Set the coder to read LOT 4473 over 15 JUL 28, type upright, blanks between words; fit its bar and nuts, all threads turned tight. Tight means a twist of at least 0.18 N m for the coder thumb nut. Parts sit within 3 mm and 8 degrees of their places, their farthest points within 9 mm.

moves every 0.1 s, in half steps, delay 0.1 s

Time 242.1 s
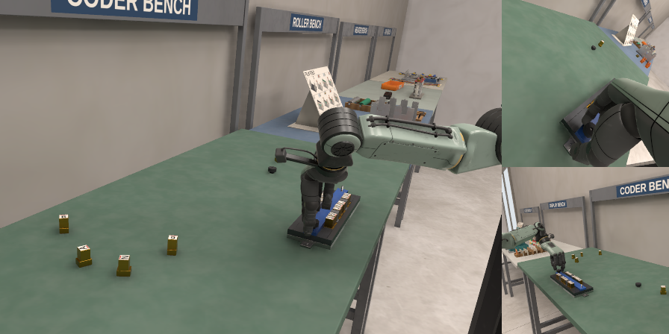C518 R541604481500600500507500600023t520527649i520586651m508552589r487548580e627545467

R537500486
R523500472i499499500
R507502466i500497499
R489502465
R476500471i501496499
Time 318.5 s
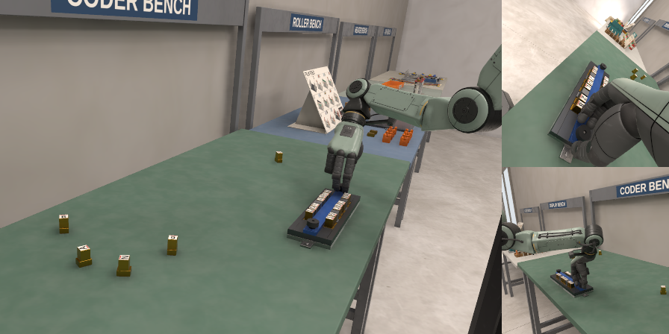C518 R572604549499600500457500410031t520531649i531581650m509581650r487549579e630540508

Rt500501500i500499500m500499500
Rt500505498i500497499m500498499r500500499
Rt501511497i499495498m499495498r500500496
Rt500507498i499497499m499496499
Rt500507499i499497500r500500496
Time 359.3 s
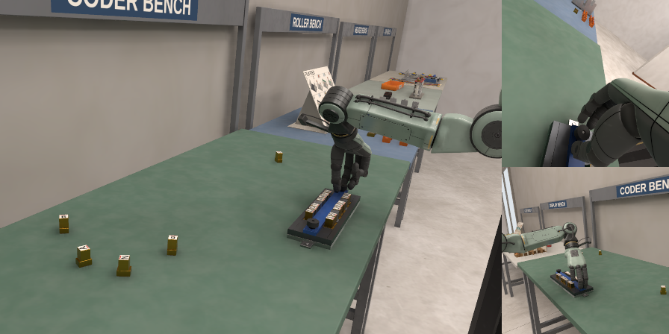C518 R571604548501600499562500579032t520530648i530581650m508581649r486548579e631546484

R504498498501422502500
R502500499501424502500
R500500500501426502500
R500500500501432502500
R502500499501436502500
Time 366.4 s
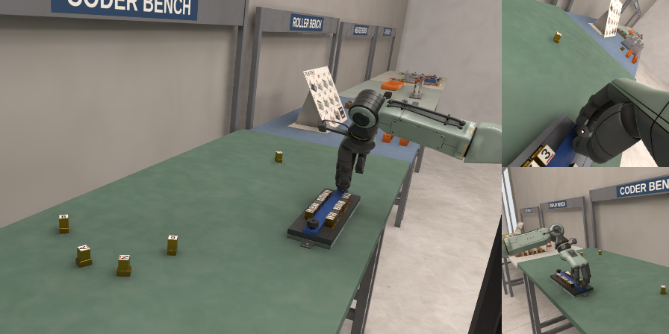C518 R572604548499600500525500597018t520537648i531575650m508575650r486551568e646549476

R502502499498566496500t501502500r500499504
R500500500499566498500t503504499i499497499
R498500501499560498500t502503499r500500501
R499500503499534498500t501502499i500499500r500500499
Rt500501500i500501500
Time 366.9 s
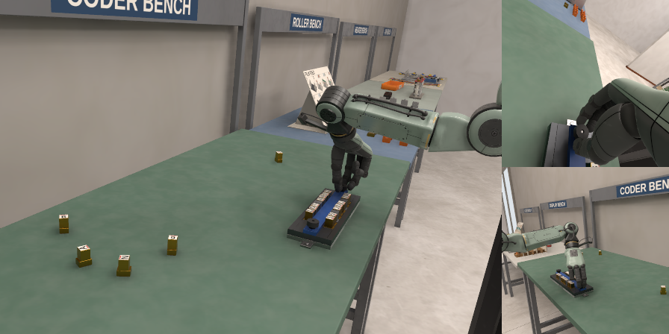C518 R572604548500600500575500566020t519536648i531575650m508575649r486550573e629545485

Rt500499500m500501500
R500500500498500501500i500502500m500502500r500500499
R500500500t500499500i500502500m500502500
Rt500497500i500504500m500504500
Rt500496500i500504500
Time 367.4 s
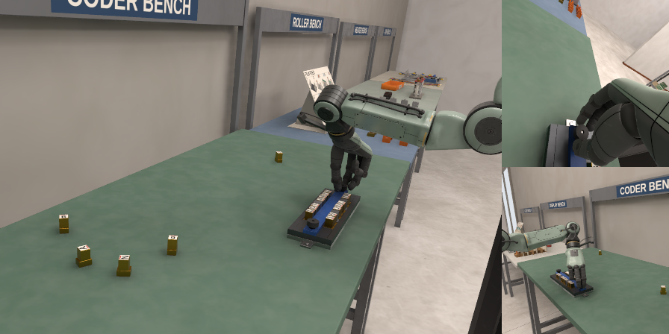C518 R572604548500600499576500565024t519534648i531577650m508577649r486550571e627545486

Ri500504500r500500501
Rt500499500m500502501r500499505
Rm500502501r500499506
Rr500499506
R498500501500492500500t501500500
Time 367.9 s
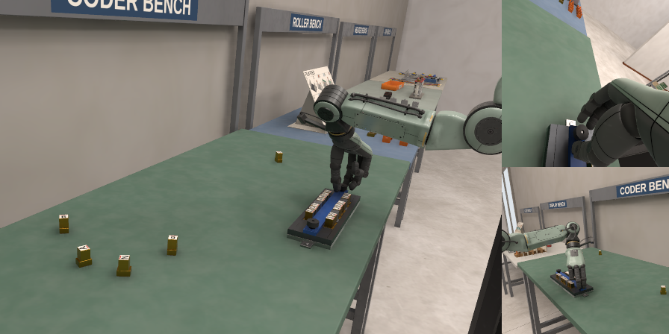C518 R572604548500600499576500565031t519531648i531582650m508581649r486549576e627545486

R499500498500464500500r500500502
R501500497500436500500r500500501
R504500498501424502500r500500501
R504498498501424502500
R502500499501426502500
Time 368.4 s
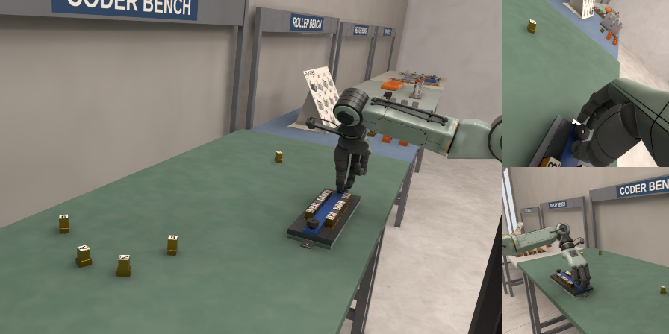C518 R572604548501600499530501595031t520531648i531582650m508581650r486548579e642548478

R500500500501426502500
R500500500503430501500
R502500499501436502500
R504500498501440502500
R503498501501444502500
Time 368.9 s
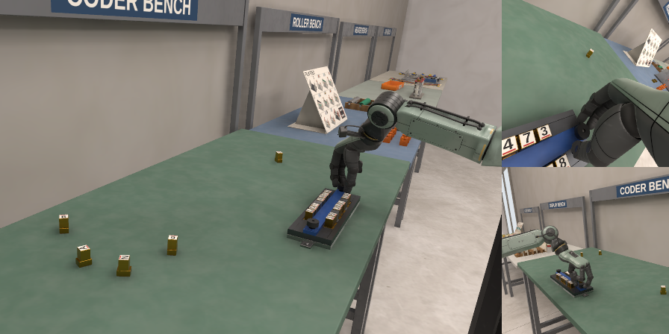C518 R572604548501600500472501596031t520531648i531582650m508581650r486548580e654549472

R501500502501448502500
R500500500501450502500
R500500500501450502500
R501500502500452500500
R503500501500452500500
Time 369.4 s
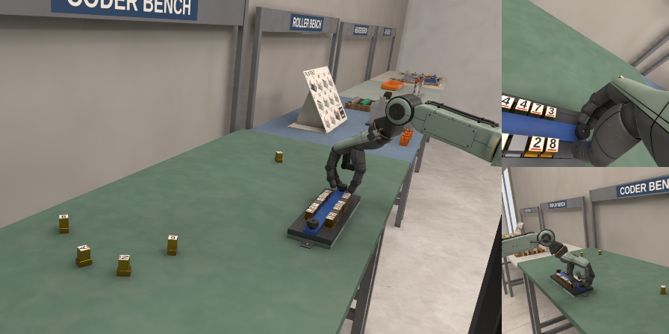C518 R572604548500600501430500571031t520531648i531582650m508581650r486548580e658549469

R503500501498450501500
R501500502498448501500
R500500500500446500500
R500500500500442500500
R501500502500440500500
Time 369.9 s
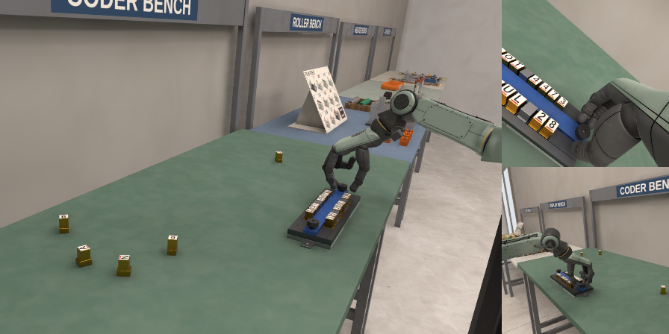C518 R572604548500600501404500528031t520531648i531582650m508581650r486548580e653549473

R501500502500434500500
R501500502499426498500
R501500502499422498500
R501500502499422498500
R501500502499424498500
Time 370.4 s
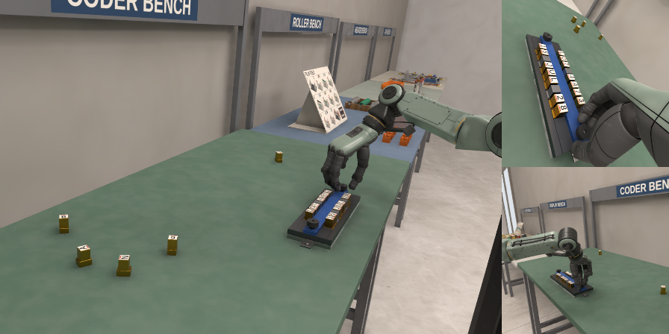C518 R572604548499600501408500461031t520531648i531582650m508581650r486548580e644548489

R500500500499424498500
R498500501499422498500
R498500501499426498500
R500500500498454496500
R500500500498484496500
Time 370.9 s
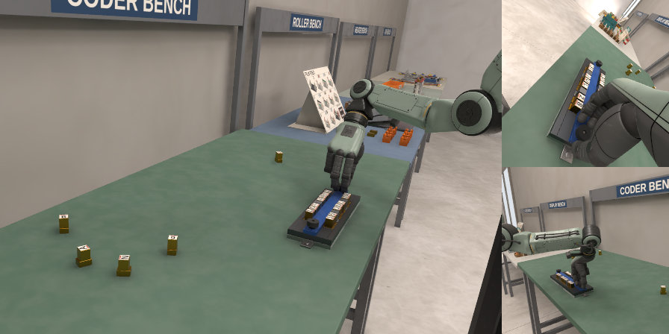C518 R572604549498600500454500411031t520531648i531582650m508581650r486548580e631541506

hold
hold
hold
hold
hold
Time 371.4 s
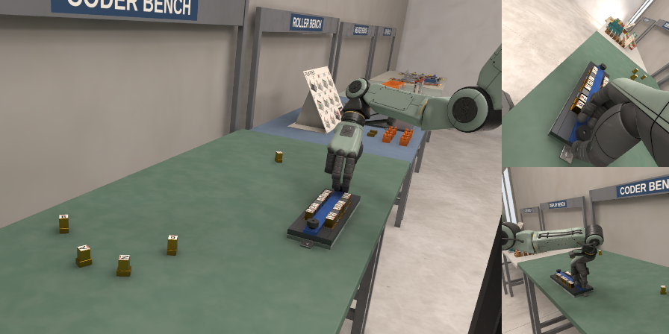C518 R572604549500600500457500410031t520531648i531582650m508581650r486548580e629540508

hold
R502500499
hold
hold
hold
R500502500500534500500
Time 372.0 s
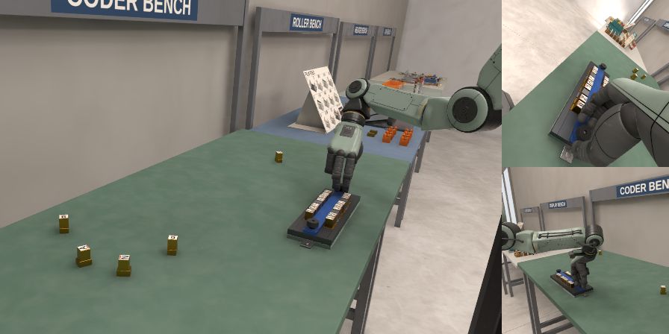C518 R572604549500600500457500410031t520531648i531582650m508581650r486548580e629540508

R500502500500564500500
R503500497501546502500
R501498497501516502500
hold
hold
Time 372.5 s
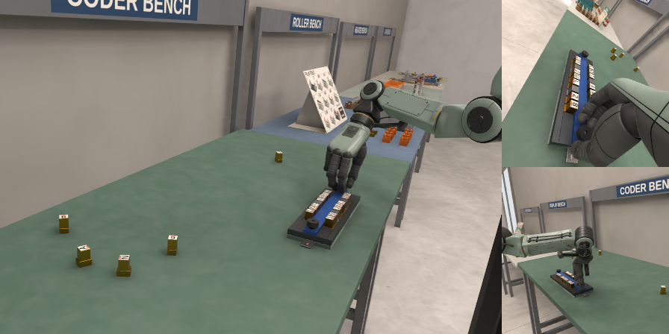C518 R572604548500600500431500428031t520531648i531582650m508581650r486548580e635543502

hold
hold
R504498498
hold
hold
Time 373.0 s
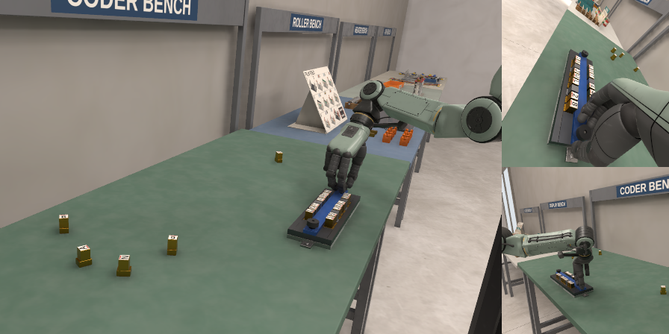C518 R572604548500600500431500428031t520531648i531582650m508581650r486548580e636543502

hold
R500500500500488500500t500499500i500501500m500501500
R502500499500476500500
R500498500500474500500m500501500
R498498501500476500500
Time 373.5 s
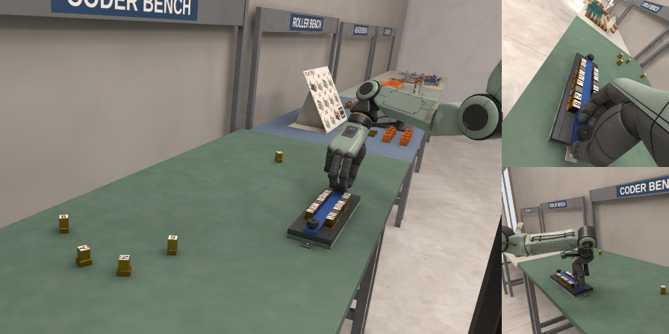C518 R573604548499600500440500420033t520530648i531582650m508582650r486548580e634542503

R498500501500484500500
R500498500
R502496499
R500492496t500499500i500501500m500501500
R494472485500496500500
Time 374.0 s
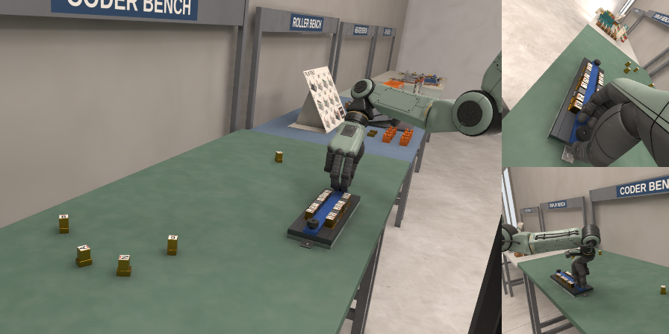C518 R572604548499600500448500415033t520530648i531583650m508582650r486548580e632541506

R482452469500488500500t500499500
R464462437500478500500
R451484408499468498500
R446496392499464498500
R445500389500462500500
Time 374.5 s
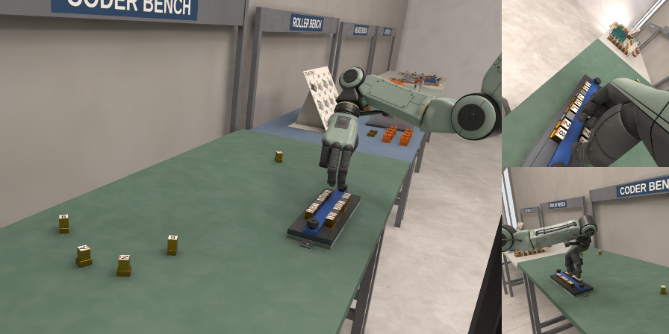C518 R564596532500600501465501406035t519529648i531583650m508583650r486548580e629542501

R448500385498462501500
R449500385498462501500
R453500387498464501500
R457500392498466501500
R465502404498470501500
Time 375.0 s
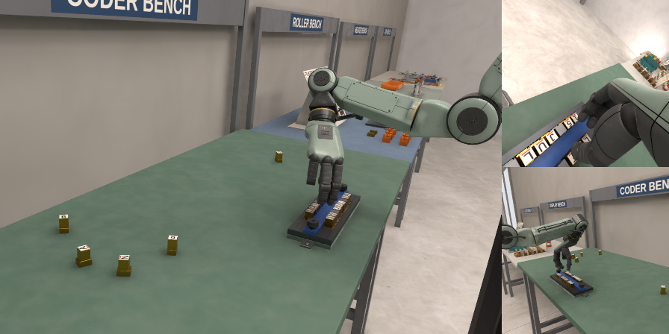C518 R550596501500600501500501400035t519529648i531584650m508583650r486548580e621542491

R469504420496474502500
R480514443496480502500
R489524465498488501500
R495518485
hold
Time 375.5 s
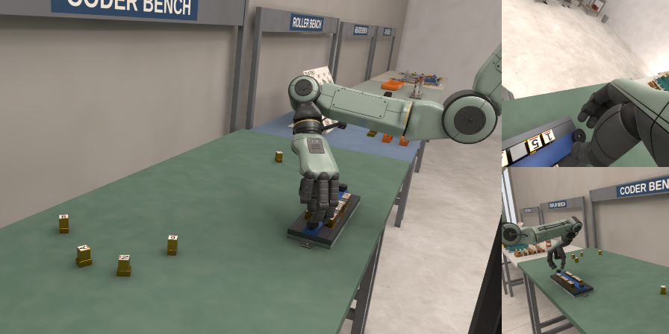C518 R544599485500600500519500402035t519529648i531584650m508583650r486548580e614540486

hold
hold
hold
R498500501
hold
hold
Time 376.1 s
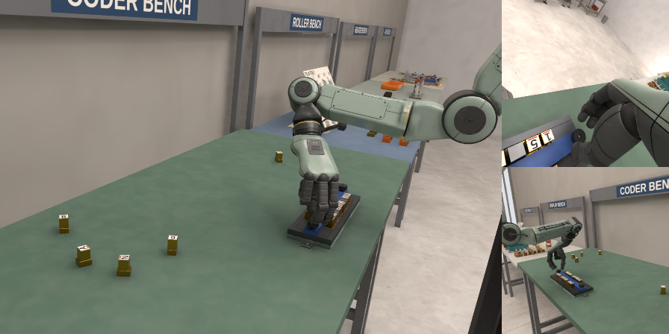C518 R544600485500600500519500402035t519529648i531584650m508583650r486548580e614540486

hold
R497510499
R496520500t500501500i500498500m500499500
R496522500t500505500i500495500m500495500
R498518501i500495500
